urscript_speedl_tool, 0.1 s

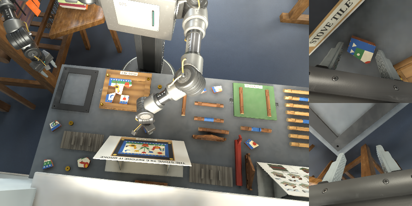R -592 1057 594, 0 100 0, -53 0 -85, 64. L -34 1155 287, 0 100 0, -54 0 84, 68. Base. Camera 1179, 1 94 35, 100 -1 0

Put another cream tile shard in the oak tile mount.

speedl(in_tool([0.000, 0.000, 0.000, 0.00, 0.00, 0.00]), a=5) # right
rq_move(106) # right
speedl(in_tool([-0.001, 0.000, 0.003, 0.00, 0.00, 0.00]), a=5) # left
rq_move(98) # left
set_base([0.000, 0.000, 0.00])
